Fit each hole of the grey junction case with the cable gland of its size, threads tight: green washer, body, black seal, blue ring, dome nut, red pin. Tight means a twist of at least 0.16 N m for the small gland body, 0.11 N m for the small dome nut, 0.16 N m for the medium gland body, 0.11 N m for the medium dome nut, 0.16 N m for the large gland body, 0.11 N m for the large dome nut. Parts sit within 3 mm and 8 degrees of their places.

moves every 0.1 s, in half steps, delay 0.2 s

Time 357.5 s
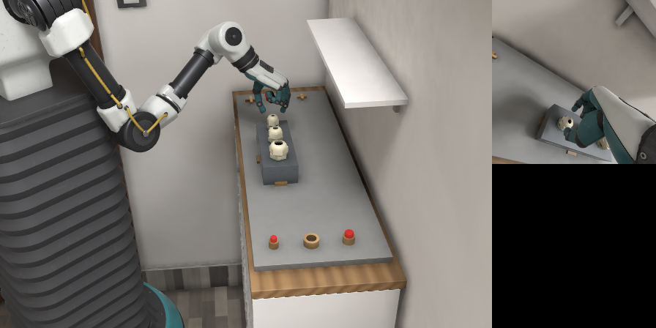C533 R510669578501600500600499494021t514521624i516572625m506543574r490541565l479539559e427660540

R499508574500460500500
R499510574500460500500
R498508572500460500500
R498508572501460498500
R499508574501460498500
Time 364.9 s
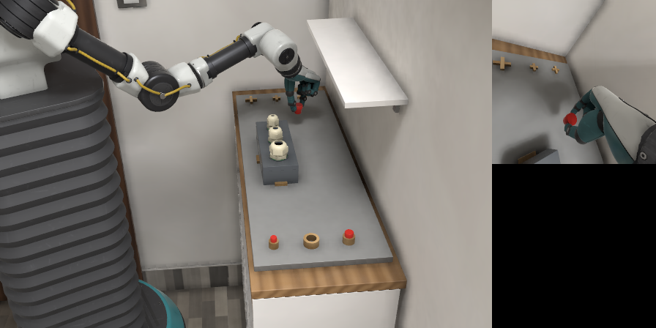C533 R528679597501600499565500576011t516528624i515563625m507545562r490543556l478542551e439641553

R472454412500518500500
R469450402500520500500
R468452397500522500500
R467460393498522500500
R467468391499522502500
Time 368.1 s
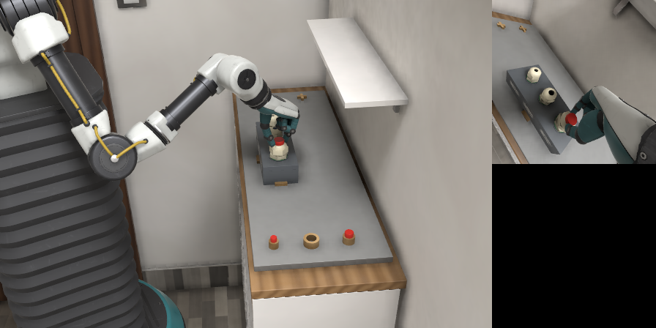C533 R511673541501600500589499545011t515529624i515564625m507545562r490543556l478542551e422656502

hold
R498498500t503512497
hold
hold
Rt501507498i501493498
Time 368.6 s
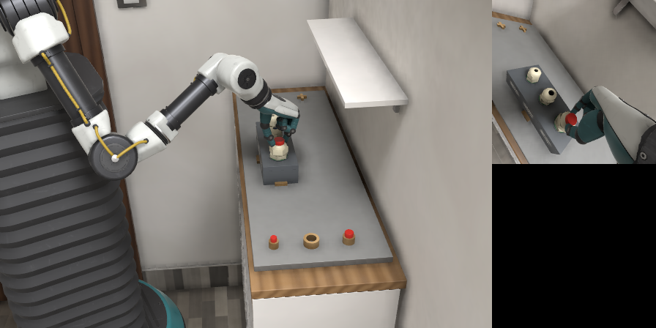C533 R511673541501600500589499545011t515528624i515564625m507545562r490543556l478542551e422656502

Rt499501500i500499500
Rt499498500i500502500
Rt499496500i500504500
Rt500493500i500508500m500500502r500499502l500499501
Ri500508500m500500504r500497503
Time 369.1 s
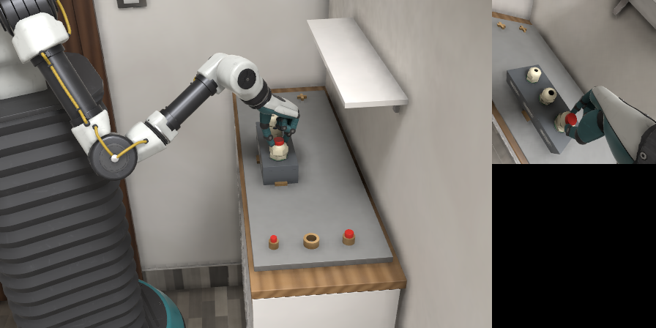C533 R511673541501600500589499545013t515527624i515565626m507545562r490543556l478542551e422656502

R499496502t500497500i500505500m500499506r500498506l501498505
Ri500501500m500500506r500499505l501499504
Rm500500506
Ri500499500m500499505r500500502l500500502
R500488498r500500502
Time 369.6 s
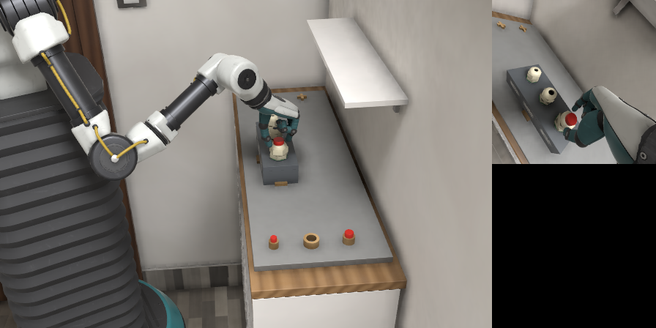C533 R511673541501600500589499545023t515521624i515573626m507545568r490541562l479539555e422656502

R504472489r500500502l500500502
R515466468t500502500i500497500m499500501r500500502l501500503
R532482433t501507499i501493499m500500499r500500501l501500501
R548502405t500501500i500498500m500500501r500500501l500500501
R553514391t500505499i500495499m500500499r500499500
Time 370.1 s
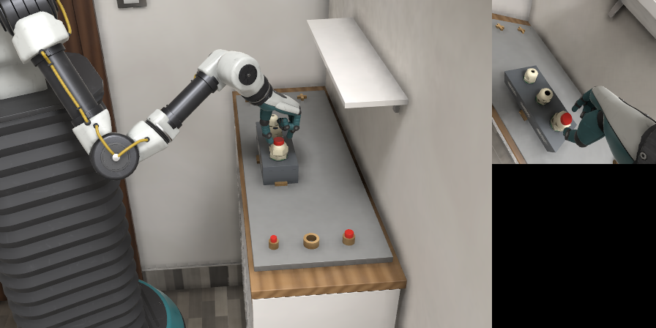C533 R512669538501600499589499545021t515521624i515572626m506543573r490541565l479539558e424653498

R552516389t499500500i500499500m500500501r500500501
R551516392t500505499i500495499m500500499r500500499l500500499
R551516392t500499501i500502501m500500501r500500501l501500500
R553516393
R555516391r500500501
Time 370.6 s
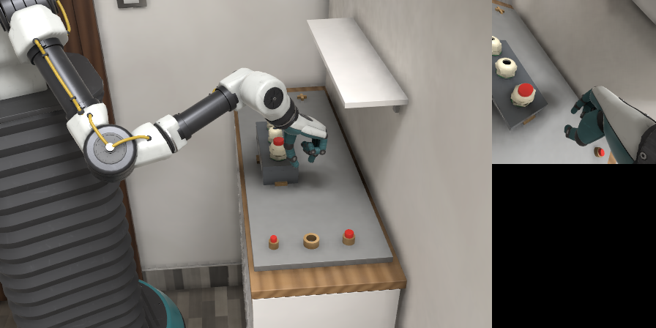C533 R525672513500600500589500545013t515526624i516566625m506543573r490540566l478539559e429639477

R554516389t500499500
R550518396
R546520405
R535522428
R521526456
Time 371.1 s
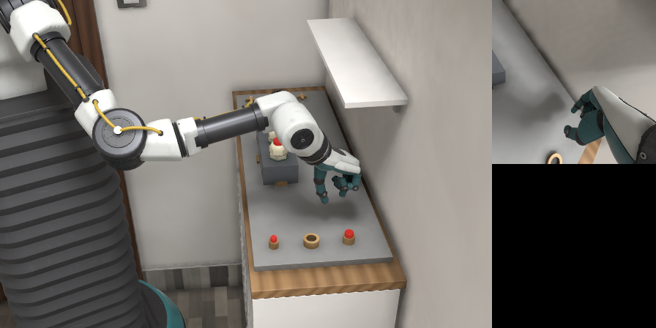C533 R538677486501600500589500545016t515525624i516569626m506543574r490540566l479539559e437630476

R508524482
hold
R496500499
hold
hold
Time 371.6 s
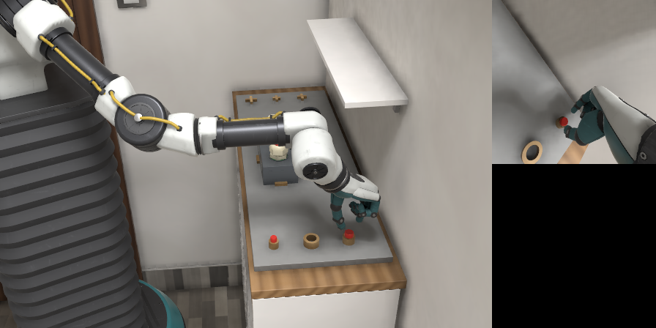C533 R544683475501600500589499545016t515525624i516569626m506543574r490540566l479539559e446627483

hold
hold
R497494505
R495494505
hold
hold
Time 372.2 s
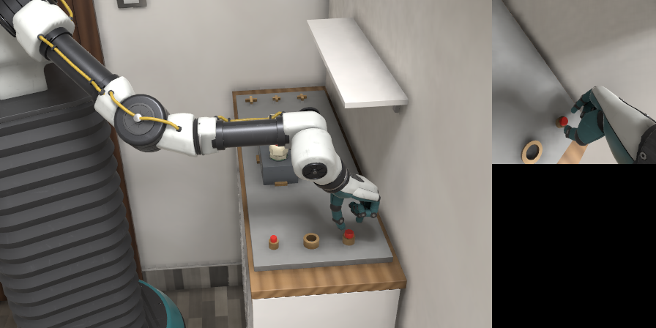C533 R544683475501600500589499545016t515525624i516569626m506543574r490540566l479539559e445627482

hold
R496512501
R496528501
R497536503
R496528501
R497514503
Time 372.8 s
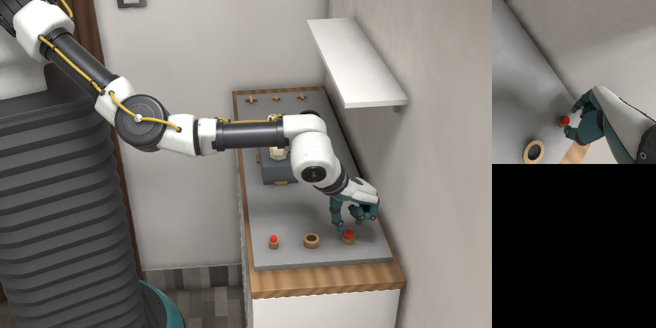C533 R544686476501600500589499545016t515525624i516569626m506543574r490540566l479539559e446627484

hold
hold
Rt500505500i500493500
hold
Rt500505500i500493499
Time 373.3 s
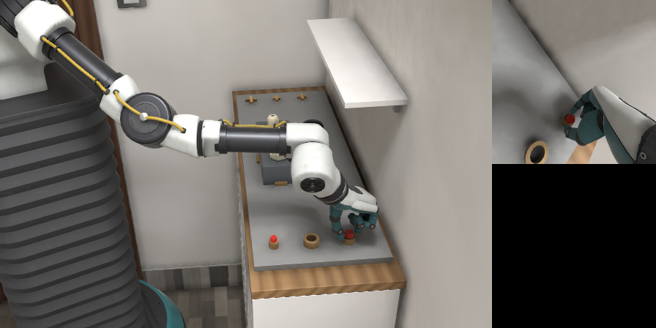C533 R544691476501600500589499545016t515525624i516568626m506543574r490540566l479539559e447627486

Rt500504500i500493499
Rt500504500i500494500
Rt500502499i500497499
R494496501t501507498i501494498m500500498r500500498l500500499
Rt501511497i502490496m500500497r500500497l500500497
